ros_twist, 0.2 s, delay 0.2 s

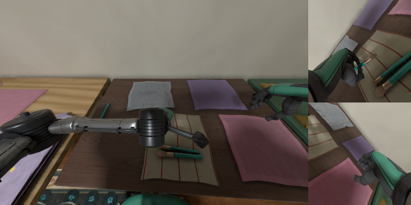R 446 -369 902, 0 -1 -100, 94 35 0, 35, tips 15 22 124, 21 72 125, 4 72 125, -12 73 122, -28 75 109. L 416 -37 819, 3 6 -100, -96 29 -1, 2, tips 18 -34 106, 19 -57 108, 7 -45 65, -10 -42 58, -22 -41 53. Base. Head 3 32. Camera 210 -19 1193, 68 6 -73, 5 -100 -3

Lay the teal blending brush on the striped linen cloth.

right_twist: {linear: {x: 0.000, y: 0.000, z: 0.000}, angular: {x: 0.00, y: 0.00, z: 0.00}}
right_gripper: {position: 0.036}
right_thumb: {thumb_x: 0.000, thumb_y: 0.000, thumb_z: 0.000}
right_index: {index_x: 0.000, index_y: 0.000, index_z: 0.000}
right_middle: {middle_x: 0.000, middle_y: 0.000, middle_z: 0.000}
right_ring: {ring_x: 0.000, ring_y: 0.000, ring_z: 0.000}
right_little: {little_x: 0.000, little_y: 0.000, little_z: 0.000}
left_twist: {linear: {x: -0.067, y: -0.086, z: -0.034}, angular: {x: -0.04, y: 0.01, z: 0.33}}
left_gripper: {position: 0.000}
left_thumb: {thumb_x: 0.000, thumb_y: 0.000, thumb_z: 0.000}
left_index: {index_x: 0.000, index_y: 0.000, index_z: 0.000}
left_middle: {middle_x: 0.000, middle_y: 0.000, middle_z: 0.000}
left_ring: {ring_x: 0.000, ring_y: 0.000, ring_z: 0.000}
left_little: {little_x: 0.000, little_y: 0.000, little_z: 0.000}
cmd_vel: {linear: {x: 0.000, y: 0.000}, angular: {z: 0.00}}
head: {pan: 0.00, tilt: 0.00}
